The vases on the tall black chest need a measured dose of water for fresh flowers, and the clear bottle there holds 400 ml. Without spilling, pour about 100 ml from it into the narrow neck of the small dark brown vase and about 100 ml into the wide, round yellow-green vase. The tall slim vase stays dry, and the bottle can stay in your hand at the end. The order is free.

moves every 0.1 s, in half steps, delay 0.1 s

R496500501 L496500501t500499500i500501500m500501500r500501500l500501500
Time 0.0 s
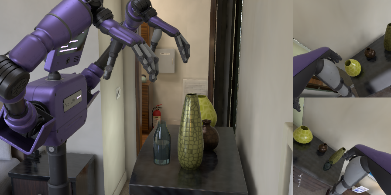C513 R482558605500600500598500482168t526481716i537682718m507683719r478684713l451681680e375545532 L528555723500600500401500517168t526519716i537318718m507317719r478316713l451319680e459523841

L495504495498498501500t500491501i500509501m500509500r500509500l500506504
L492512486494498502500t500487501i500514501m500512500r500512500l500508504
L488532468486494502500t500485501i500513500m500512500r500512500
L485554450476490502500t500487500i500511500m500512500r500512500
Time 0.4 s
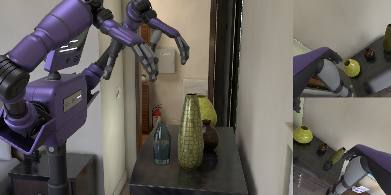C513 R482558605500600500598500483168t526481716i537682718m507683719r478684713l451681680e375546532 L527559719499600495401500514148t526505718i537332719m507329719r478328713l451327684e460524841

L482568441472490503500t500487500i500512500m500512500r500512500e540538504
L482572439470490504500t500489500i500512500m500512500r500512500l500501501e540538504
L479570437468490504500t500494500i500505500m500505500r500505500e542542503
L480572439468490502500t500497500i500503500m500505500r500505500l501504502e544544503
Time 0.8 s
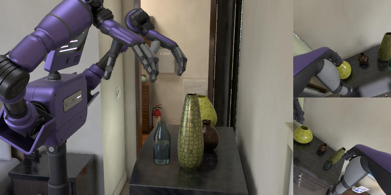C513 R482558605500600500598500483168t526481716i537682718m507683719r478684713l451681680e375546532 L525573706499597476400501507121t527491718i537345719m507342719r478342713l451328685e463528844

L478572440468490502500t500498500i500502500m500501500r500504500l501510504e544544501
L476572438468492502500t500490500i500506500m500503500l501513505e545544497
L476572438469492502500t500498500i500502500m500501500l500503501e545544488
L473572437469490502500t500502500i500499500m500502500l500505502e545542482
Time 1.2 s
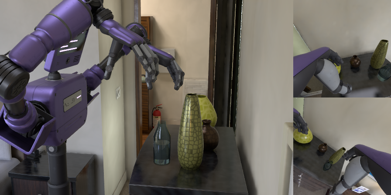C513 R482558606500600500598500483168t526481716i537682718m507683719r478684713l451681680e375545532 L521588691501589454400501499111t527485718i537349719m507345719r478346713l452340689e468534846

L471572435469490502500e545540474
L468572434471490499500e548540463
L468572434473490499500m500501500e553540449
L466570432473490499500e556544436
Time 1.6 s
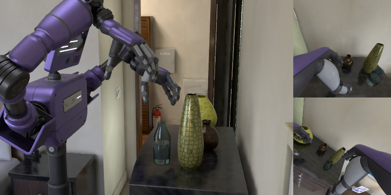C513 R482558606500600500598500483168t526481716i537682718m507683719r478684713l451681680e375546532 L515606673507574434401501490116t527489718i537347719m507346719r478346713l452343691e476540839

L465568429473490499500e558550423
L465570429475488498500e561556408
L467560436479488497500e552554408
L472546447485490498500e541550421
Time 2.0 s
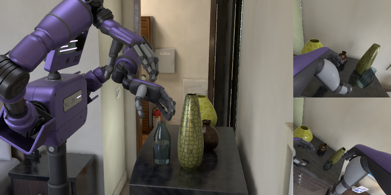C513 R482558605500600500598500482168t526481716i537682718m507683719r478684713l451681680e375545532 L509619657516560421402501481116t527489718i537347719m507347719r478346713l452343691e486548820

L476536457487492499500e536548433
L479532460489492499500e548576440
L482530461489492499500e562616445
L486532460489490499500e564640446
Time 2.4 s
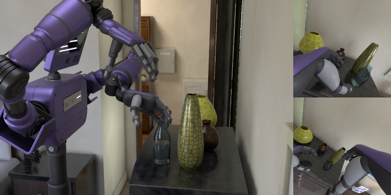C513 R481558606500600500598500483168t526481716i537682718m507683719r478684713l451681680e375546532 L505626648523552418403501474116t527489718i537347719m507347719r478346713l452343691e494561804

L487528460489490499500e556646446
L485528458489492499500e545642449
L486528456489490497500e532636442
R492496502 L490528453486484495500e518630425
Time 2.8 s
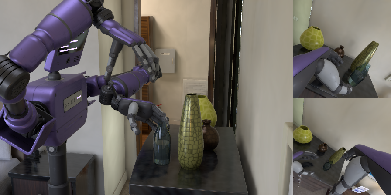C513 R482558605500600500598500482168t526481716i537682718m507683719r478684713l451681680e375546532 L504631640529548417406501467116t527489718i537347719m507347719r478346713l452343691e501580792

L492524461489484497500e509608438
L495516472493490498500e503574464
L499504488496494499500e504540493
hold
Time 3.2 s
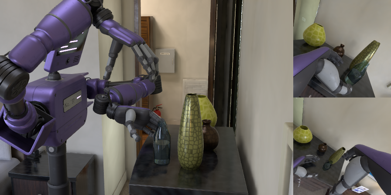C513 R482558605500600500598500482168t526481716i537682718m507683719r478684713l451681680e375546532 L504635633539543418410500457116t527489718i537347719m507347719r478346713l452343691e502600774

hold
hold
L498500499
hold
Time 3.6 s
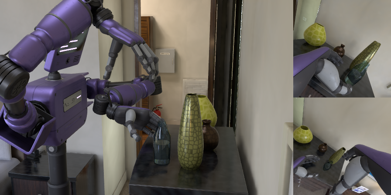C513 R481558605500600499598500482168t526481716i537682718m507683719r478684713l451681680e375545532 L504635633539542418410500457116t527489718i537347719m507347719r478346713l452343691e502601775

hold
L494496500
hold
L496498499
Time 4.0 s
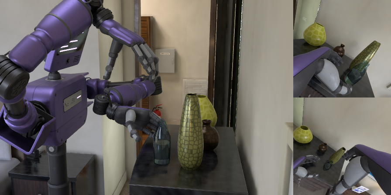C513 R481558605500600500598500483168t526481716i537682718m507683719r478684713l451681680e375546532 L504635633539542418410500457116t527489718i537347719m507347719r478346713l452343691e502601775

hold
hold
L500502492e508526514
L505506478e508544506
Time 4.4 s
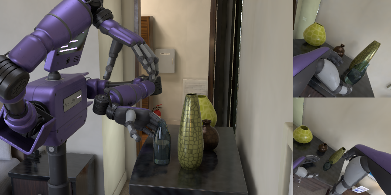C513 R481558605500600500598500483168t526481716i537682718m507683719r478684713l451681680e375545532 L504635632538542418409500458116t527489718i537347719m507347719r478346713l452343691e502602774

L516510457e504574491
L525514438t500497500i500503500m500503500r500503500l500503500e498590476
L529512428t500494500m500502500e492564471
L527504431t500497500i500503500m500503500r500503500l500503500
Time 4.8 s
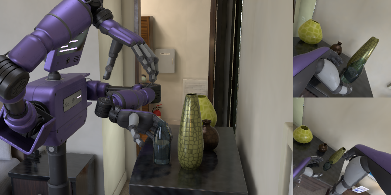C513 R482558605500600500598500482168t526481716i537682718m507683719r478684713l451681680e375546532 L510638620538544419409500457111t527486718i537350719m507349719r478348713l452346691e501614767

L521498445t500495500i500503500r500504500l500503500
L514498459t500486500i500509500m500505500r500506500l500505500
L509496473t499496500i500505500m500505500l500505500e499510498
L504496484t499499500i500503500m500505500r500504500e501504502
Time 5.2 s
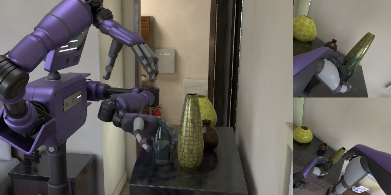C513 R481558605500600500598500483168t526481716i537682718m507683719r478684713l451681680e375545532 L514639610539543418410500457097t527477718i537356719m507352719r478353713l452351691e499616761

L500496494m500504500
Lt500501500m500502500
hold
Lt500497500i500504500m500504500r500504500l500504500
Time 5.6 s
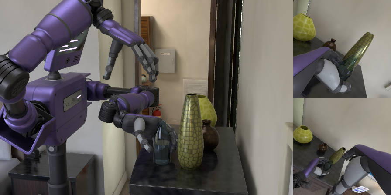C513 R481558605500600500598500483168t526481716i537682718m507683719r478684713l451681680e375545532 L515638609539542418410500457096t526479718i537357719m507357719r478356713l452353691e498615760

Lt500495500i500505500m500505500r500505500l500505500
Li500505500m500505500r500505500l500504500
Lt500496500i500505500m500505500r500505500l500504500
Lt500496500i500505500m500505500r500505500l500505500
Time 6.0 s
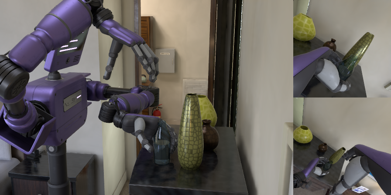C513 R482558605500600500598500483168t526481716i537682718m507683719r478684713l451681680e375545532 L515638608539542418410500457087t526475718i536362719m507362719r478361713l452358691e498615760

Lt500496500i500505500m500505500r500505500
Lt500496500i500505500m500505500r500505500l500505500
Lt500496500i500505500m500505500r500505500l500505500
Lt500496500i500505500m500501500r500505500l500505500
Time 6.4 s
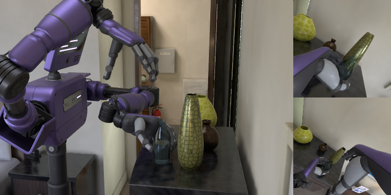C513 R482558605500600500598500483168t526481716i537682718m507683719r478684713l451681680e375545532 L515638609539542418410500457075t526469718i536369719m507368720r478369713l452365691e498615760

Lt500496500i500505500m500499500r500505500l500505500
Lt500495499i500503499m500502499r500505500l500505500
Lt501481497i500509499m500507499
Lt502467493i500516497m500510498r500504499
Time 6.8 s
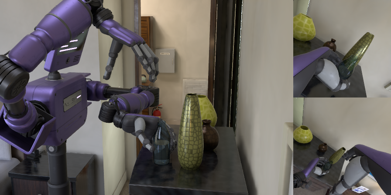C513 R482558605500600500598500483168t526481716i537682718m507683719r478684713l451681680e375545532 L515638609539542418410500457072t526468718i536371719m507369719r478373713l452371691e498615760

Lt503463492i500518497m500510498r500505499
Lt502462491i499520496m500512497l500501500
L495490505l500502500
L494480510502502499500r500505499
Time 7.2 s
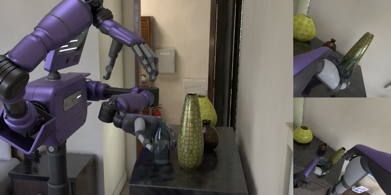C513 R482558605500600500598500483168t526481716i537682718m507683719r478684713l451681680e375545532 L515638609539542418410500457069t527466717i536372719m507370719r478373713l452373691e498615760

L496460518508506500500t502463492
L501444527516508500500e515460544
L506434538522512498500e517442556
L511436541525512500500e513438557
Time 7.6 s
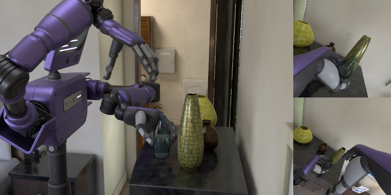C513 R482558605500600500598500483168t526481716i537682718m507683719r478684713l451681680e375545532 L516629614534551421407505463069t527466717i536372719m507371719r478374713l452373691e500606766

L511454534520510499500
L508468523512506499500
L503484510
hold
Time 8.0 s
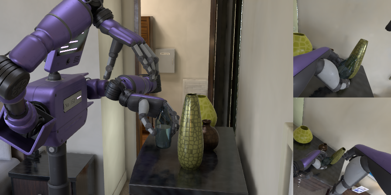C513 R482558605500600500598500483168t526481716i537682718m507683719r478684713l451681680e375546532 L518623620530560426405508469069t527466717i536372719m507370719r478374713l452373691e501598772

hold
L494496502
L495496503499500498500
hold
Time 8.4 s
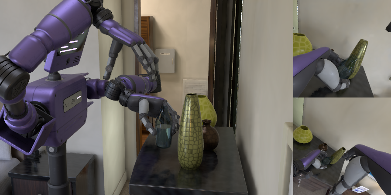C513 R482558605500600500598500483168t526481716i537682718m507683719r478684713l451681680e375546532 L518623620531559425406509468069t527466717i536372719m507371719r478374713l452373691e501598773

L498494507502500499500
L502488514506502498500
L511480528512504499500t501463492
L522468546518508499500e510476555
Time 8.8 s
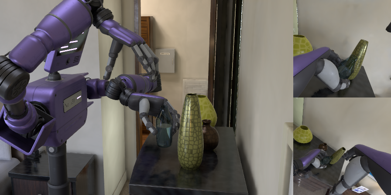C513 R482558605500600500598500483168t526481716i537682718m507683719r478684713l451681680e375546532 L519622622530561427405511470069t527466717i536372719m507371719r478374713l452373691e501597774

L536454559524510498500e508458570
L543444563530514496500e505452573
L551440561532514496500e501456566
L558434557531514492500e497456559
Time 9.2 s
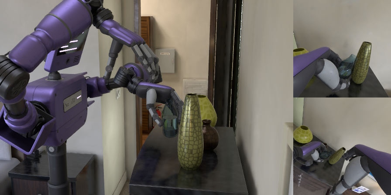C513 R482558606500600500598500483168t526481716i537682718m507683719r478684713l451681680e375546532 L529612636525576440403519483069t527466718i536372719m507371719r478374713l452373691e502583790

L564442554531514492500e495462551
L569448550529514490500e495472545
L573456549526514489500e497484538
L579466548526514487500e500494533
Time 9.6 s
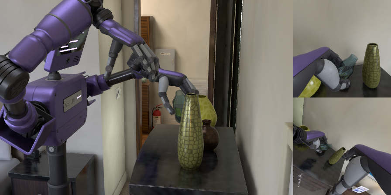C513 R481558605500600500598500482168t526481716i537682718m507683719r478684713l451681680e375546532 L545603648523587457403526501069t527466718i536372719m507371719r478374713l452373691e500573800

L582478547523514486500e503504528
L586490544521514486500e505512526
L585504542519512487500e507520521
L583512542517512485500e511526518
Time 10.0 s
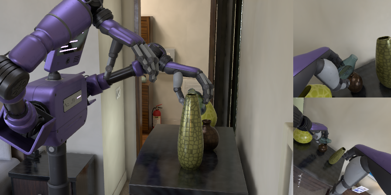C513 R482558605500600500598500482168t526481716i537682718m507683719r478684713l451681680e375546532 L562601657525592470406531517069t527466718i536372719m507371719r478374713l452373691e499571805

L581524541516512483500e513534517
L577536540518512483500e514540513
L567544534517512485500t500463491i500520496r501505499e514542507
L550548526515510486500e513540503
